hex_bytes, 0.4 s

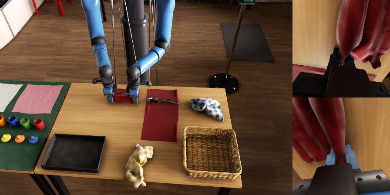R -256 1138 1099, 1 100 0, -9 0 -100, 23. L -105 1139 1084, -1 100 0, 10 0 100, 15. Base. Camera 1156, -2 72 70, 100 3 0

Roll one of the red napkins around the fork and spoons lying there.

7F7809763800800800D15801800758800800800E5B800800800
